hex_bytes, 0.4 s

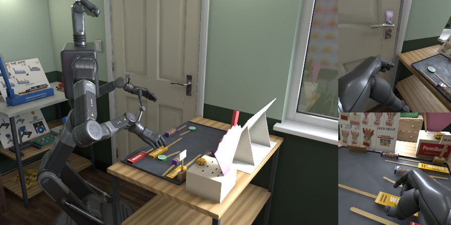R -40 733 1490, 34 81 48, 82 0 -57, 32, tips 15 14 124, 15 79 126, 6 43 75, -10 40 66, -21 39 59. L -123 648 1942, 53 71 -47, -73 10 -67, 96, tips 15 12 123, 21 -106 124, 4 -106 125, -13 -107 122, -28 -104 102. Base. Camera 789, 1 35 94, 100 -2 0

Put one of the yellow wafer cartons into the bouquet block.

7957F499280F816809A99800800800800800800800800800800800800800800800800800800800800800000800800800800800800800800800800800800800800800800800800
